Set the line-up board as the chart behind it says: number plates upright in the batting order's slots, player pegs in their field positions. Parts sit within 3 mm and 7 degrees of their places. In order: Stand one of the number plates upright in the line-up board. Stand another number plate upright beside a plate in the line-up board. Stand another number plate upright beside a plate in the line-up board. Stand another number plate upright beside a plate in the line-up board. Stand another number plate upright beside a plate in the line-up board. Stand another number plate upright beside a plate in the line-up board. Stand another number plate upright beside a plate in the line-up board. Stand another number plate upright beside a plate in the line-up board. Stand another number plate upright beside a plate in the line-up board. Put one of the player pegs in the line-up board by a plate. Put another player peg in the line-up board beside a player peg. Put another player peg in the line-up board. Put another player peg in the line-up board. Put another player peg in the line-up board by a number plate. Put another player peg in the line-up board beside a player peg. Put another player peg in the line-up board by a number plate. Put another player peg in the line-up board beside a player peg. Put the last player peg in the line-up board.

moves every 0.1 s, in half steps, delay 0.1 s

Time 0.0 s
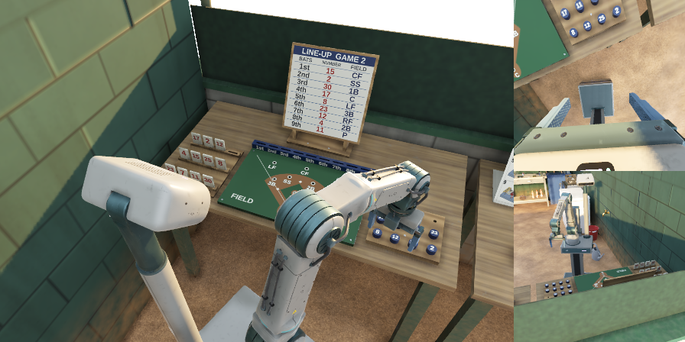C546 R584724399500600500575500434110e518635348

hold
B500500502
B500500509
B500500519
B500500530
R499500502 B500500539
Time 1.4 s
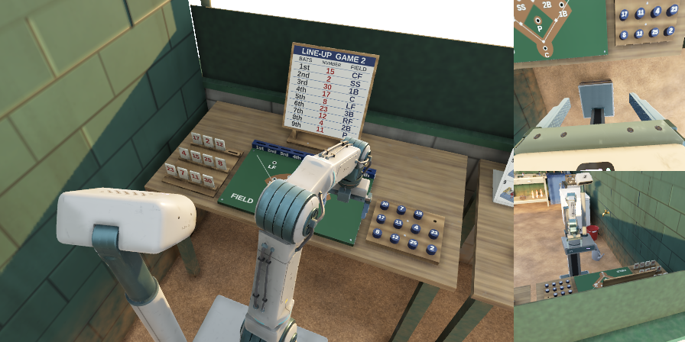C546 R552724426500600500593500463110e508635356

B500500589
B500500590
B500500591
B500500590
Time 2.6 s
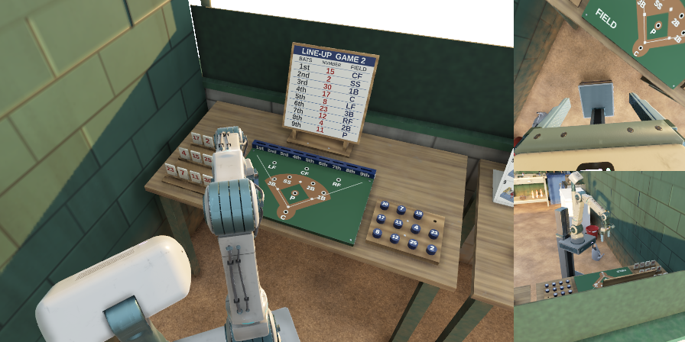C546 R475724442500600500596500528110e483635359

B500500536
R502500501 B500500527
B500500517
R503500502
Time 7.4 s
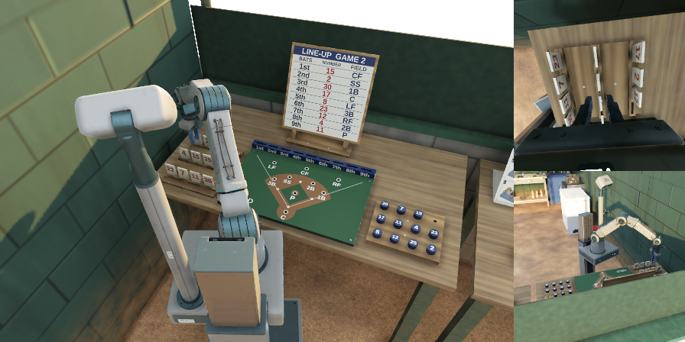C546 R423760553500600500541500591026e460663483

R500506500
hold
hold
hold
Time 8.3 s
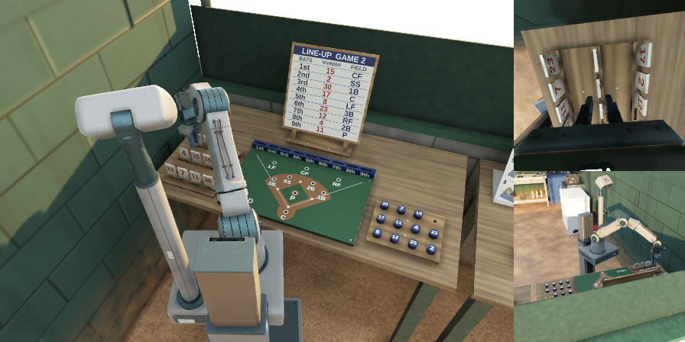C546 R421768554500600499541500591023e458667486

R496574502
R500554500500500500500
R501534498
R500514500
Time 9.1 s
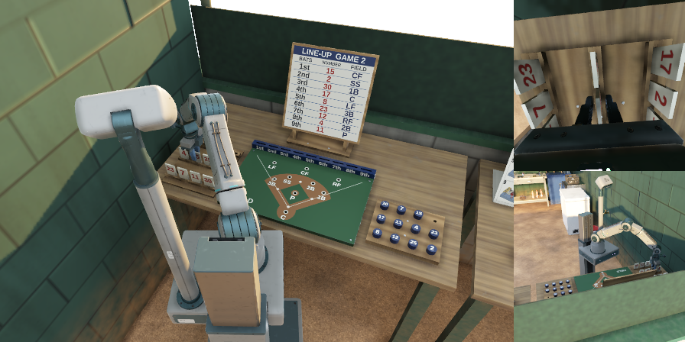C546 R419785554501600500540500592023e454675491

hold
hold
R500498500
R500486500
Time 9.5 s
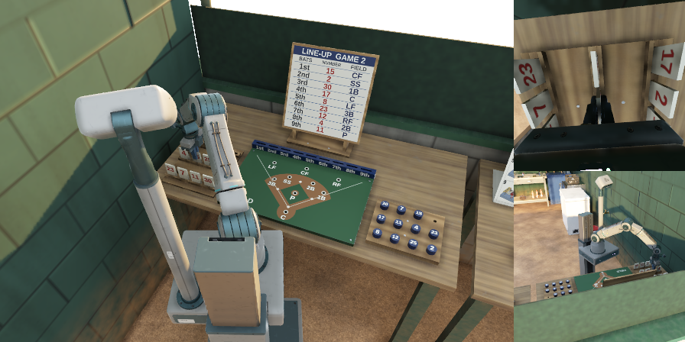C546 R419785554501600500540500592005e454675491

R500468500
R500438500
R502414501
R511396502
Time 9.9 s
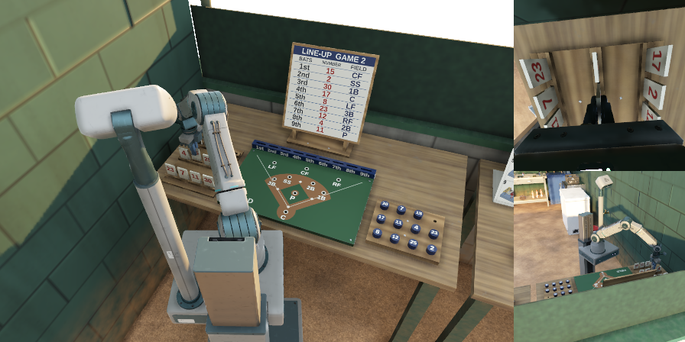C546 R419779554501600500540500592005e455672489

R524398507
R558424518
R588460526
R610488531
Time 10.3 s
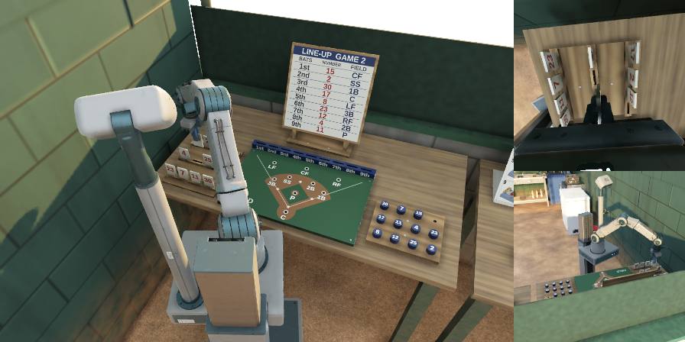C546 R427759556501600500540500592005e460664484

R613500533
R613506533
R613508533
R613506533
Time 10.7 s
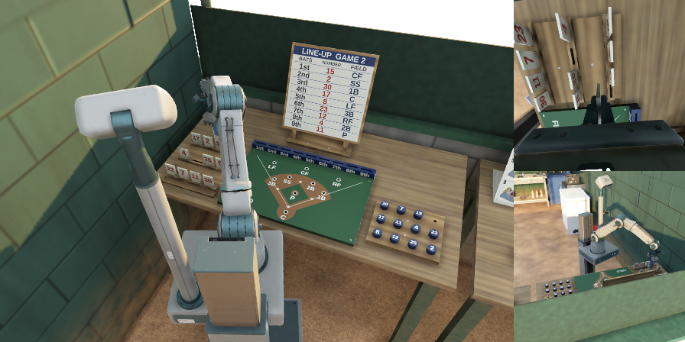C546 R449759563500600500540500592005e471664485

R613504533
R613506533
R613510533
R611518532
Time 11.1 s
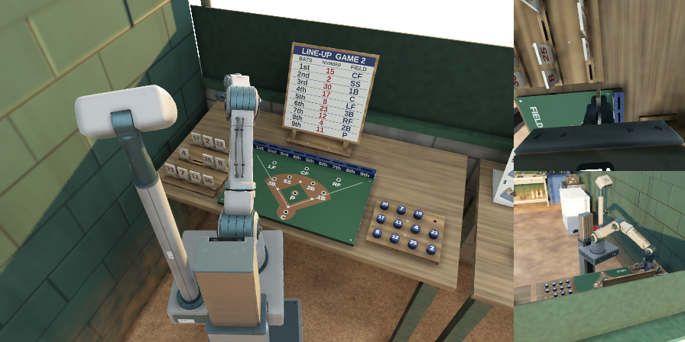C546 R472760569500600500540500592005e481667488

R602530528
R575546522
R544556513502500501500
R517550507
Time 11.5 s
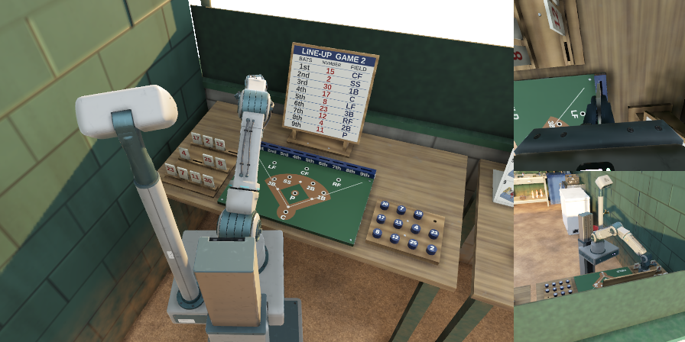C546 R490768574500600499540500592005e490674492

R506534502
R500516500
hold
hold
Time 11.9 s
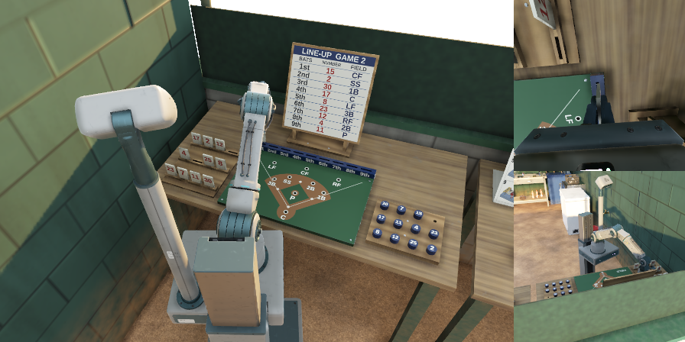C546 R491774575500600500540500592005e492678494

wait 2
R501502498
R499506497
R501510496498500499500
R501512496
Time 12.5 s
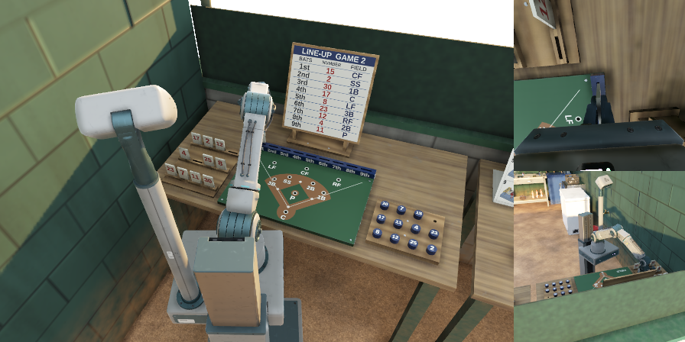C546 R491775574500600500540500592005e492678494

R499512497
R500512500
R500512500
R500512500
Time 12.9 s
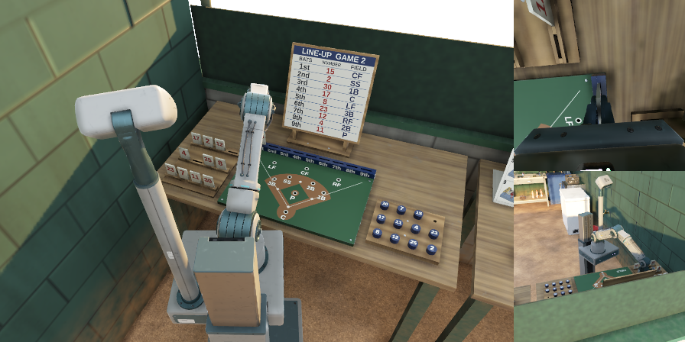C546 R491777574501600499540500592005e492679495

R500512500
R500510500
R500512500
R500512500
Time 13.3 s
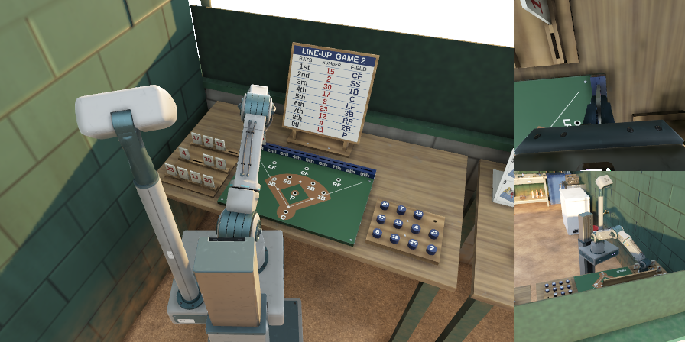C546 R491779574500600499540500592005e492680496

R500512500
R500508500
hold
hold
R500502500500500500521
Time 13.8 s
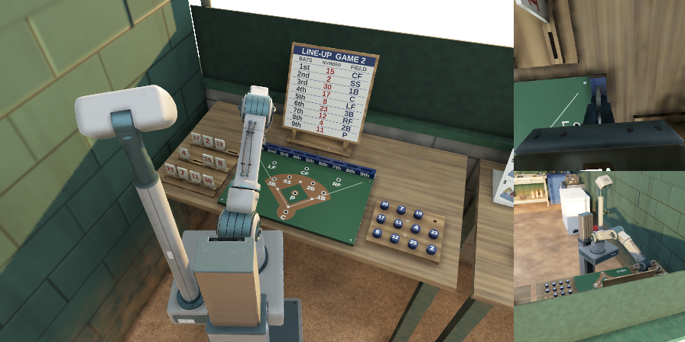C546 R491781574501600500540500592005e492681496

hold
hold
hold
R500494500
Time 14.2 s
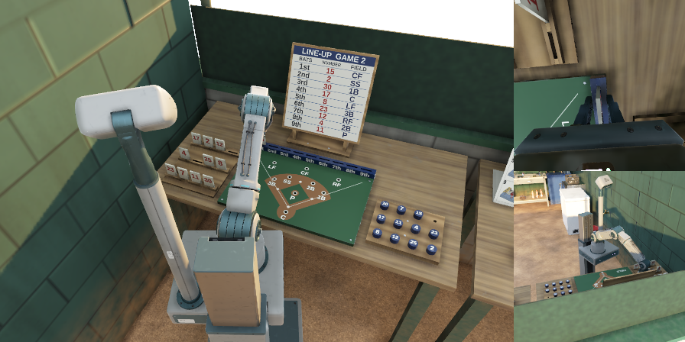C546 R491782574501600500540500592026e492681496

R500484500
R500462500
R500436500
R483426500
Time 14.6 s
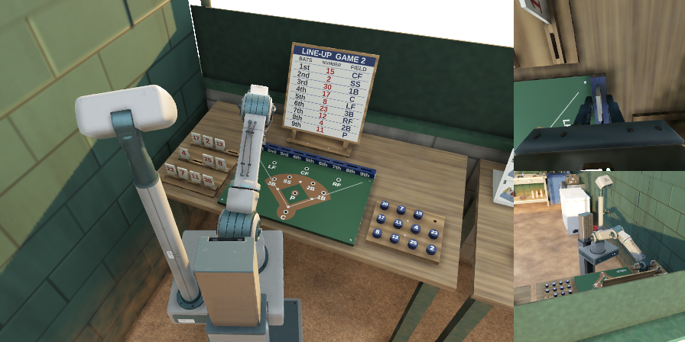C546 R491778574501600500540500592026e491679495

R447442503
R413470506
R395494508
R392508509
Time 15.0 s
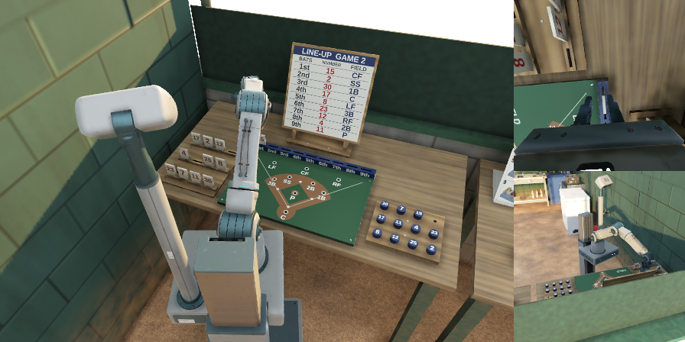C546 R482767575501600500540500592026e487675493

R391512508
R391514508
R392512509
R392512509
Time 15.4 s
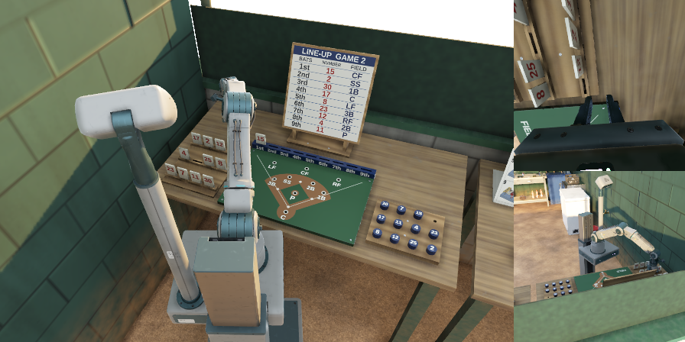C546 R461769577501600500540500592026e475678496

R394512510
R401512507
R418514507
R439514504
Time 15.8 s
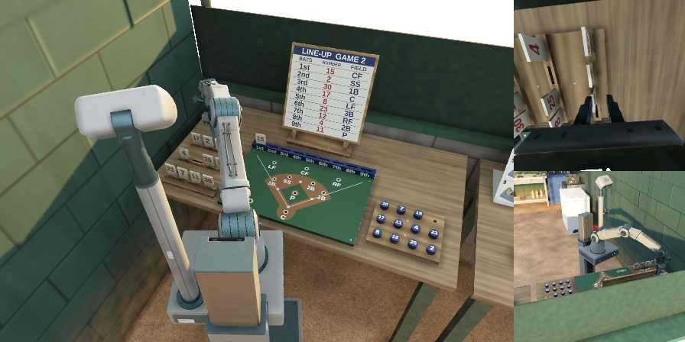C546 R439771578501600500540500592026e464684499

R463514504
R482510502
R494506501
hold
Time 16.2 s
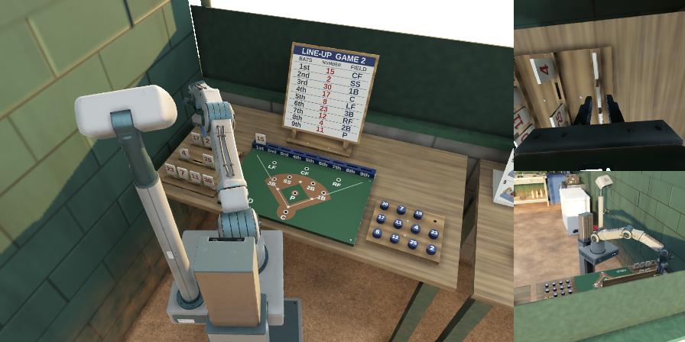C546 R431774579501600500540500592026e458689500

R500500500
hold
hold
hold
hold
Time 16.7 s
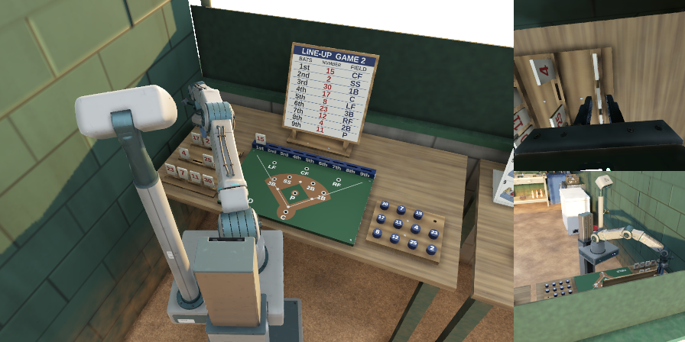C546 R430774579501600500540500592026e458689500

R501510498
R499524497500500500497
R501542498
R500550500
R500544500
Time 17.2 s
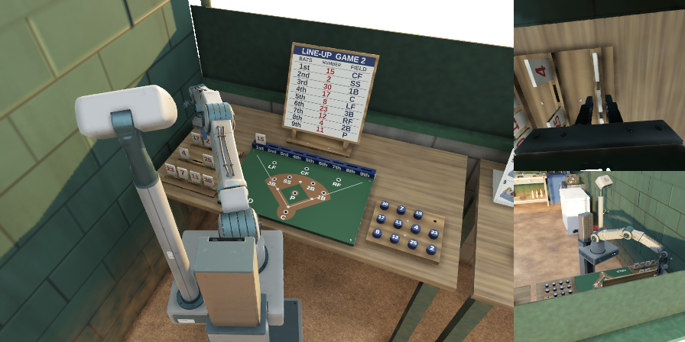C546 R430778579501600500540500592023e458691501

R500528500
R500512500
hold
hold
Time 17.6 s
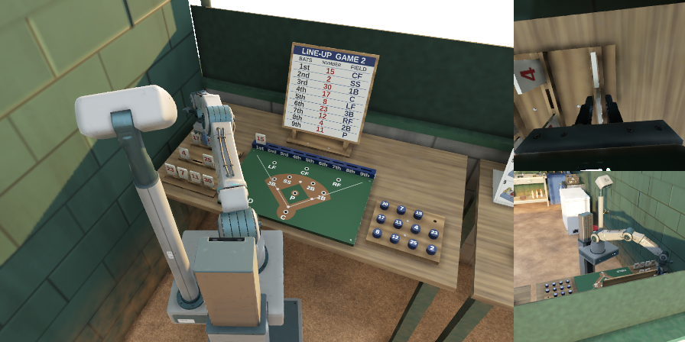C546 R430785579501600500540500592023e458694502

R501500498500500500477
hold
hold
hold
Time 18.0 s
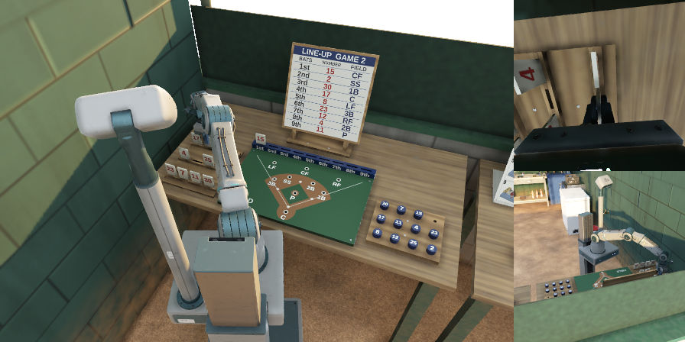C546 R430785579501600500540500592005e458694502

R500496500
R500484500
R500466500
R500436500
R501410498
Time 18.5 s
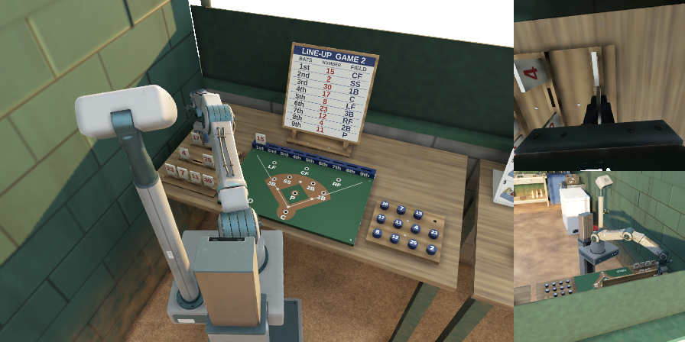C546 R430782579501600500540500592005e458692501

R513394495
R531396487
R566428475
R594464462
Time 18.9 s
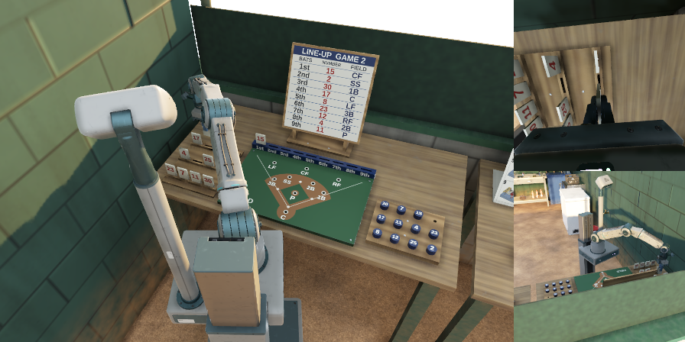C546 R433763578501600500540500592005e461682497

R611494457
R612502456
R612508456
R614506457
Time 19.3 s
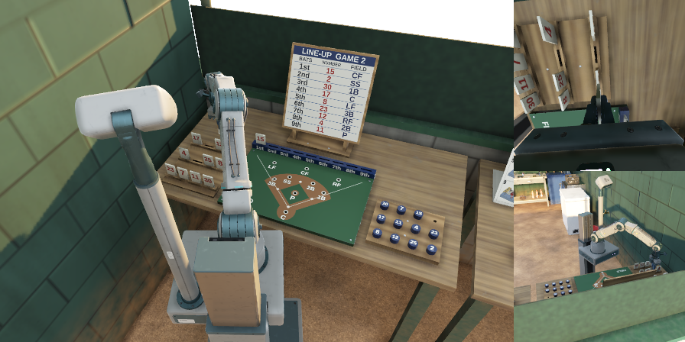C546 R453759570500600500540500592005e473669490

R615508460
R614510464
R616514472
R617516485
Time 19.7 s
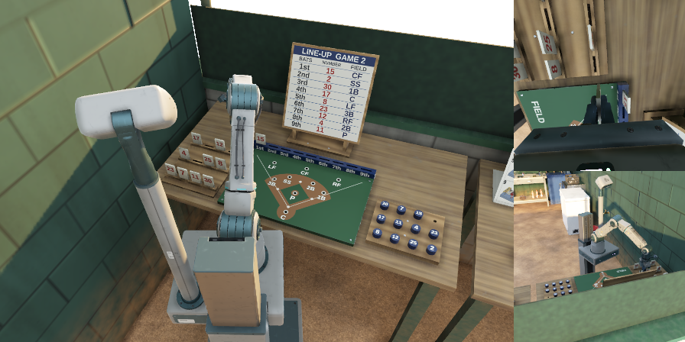C546 R473760563500600500540500592005e484662483

R611524511
R600532534
R576544545
R551550539
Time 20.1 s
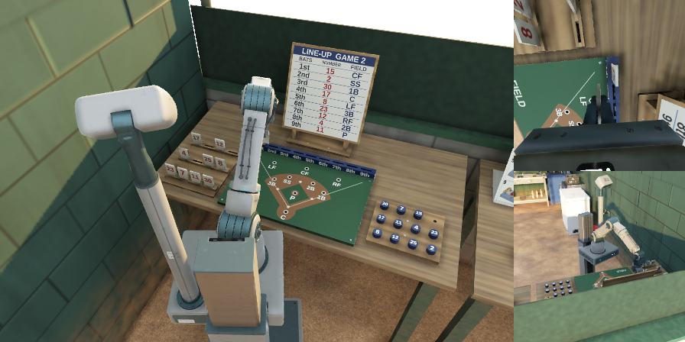C546 R498765563500600499540500592005e494666485

R525544524
R509532511
R502516501
R500506500
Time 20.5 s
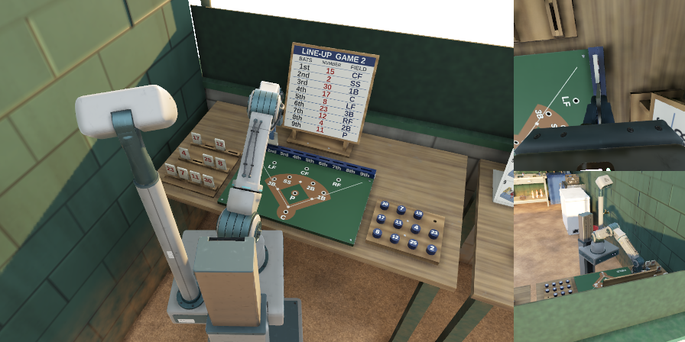C546 R505774568500600499540500592005e498674490

hold
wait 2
R500500500
R500504500
R501508498
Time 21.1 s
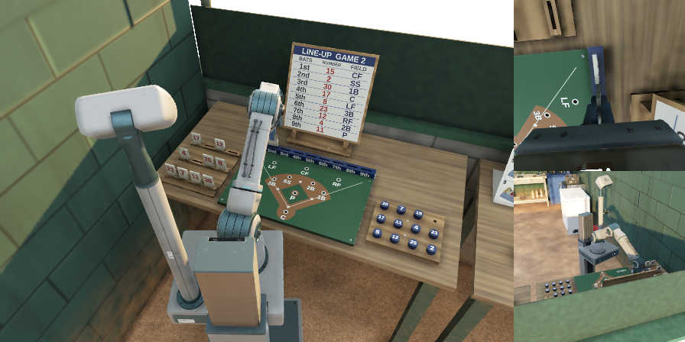C546 R505775568501600500540500592005e498674491

R501512498501500498500
R500512500
R500512500
R500512500
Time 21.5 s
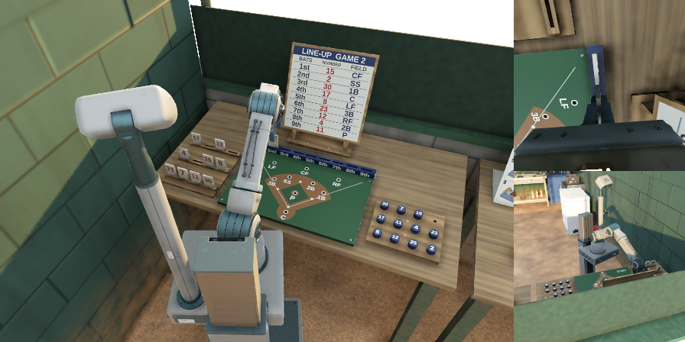C546 R505777568501600500540500592005e498675491

R500512500
R500512500
R500512500
R500512500
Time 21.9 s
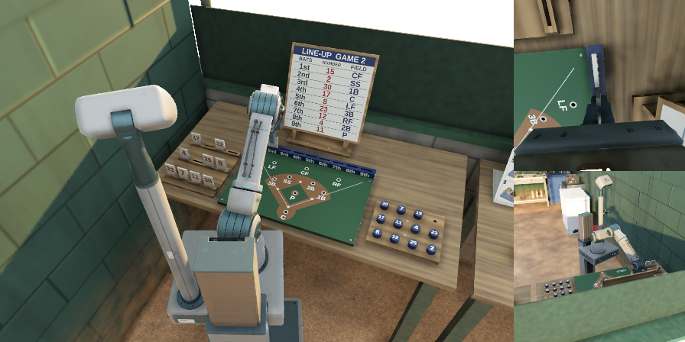C546 R505779568501600500540499592005e498676492

R500510500
hold
hold
R500502500500500500521
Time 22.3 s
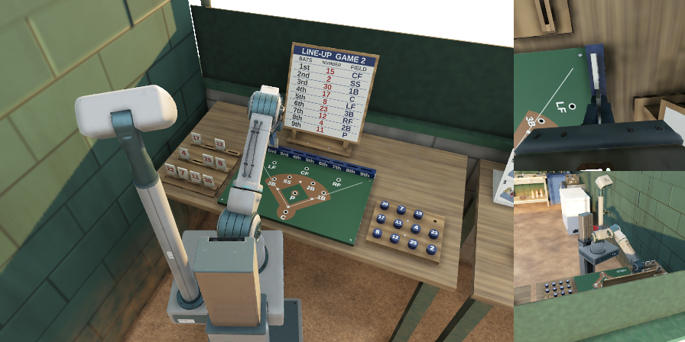C546 R505781568501600500540499592005e498677492

hold
hold
hold
R500492500
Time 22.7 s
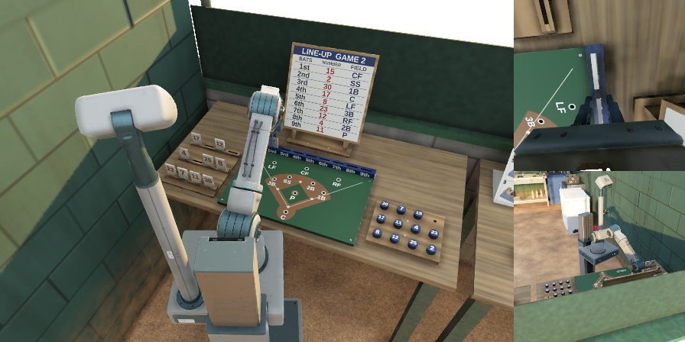C546 R505781568501600500540499592026e498677492

R500480500
R500458500
R498432499
R483426486
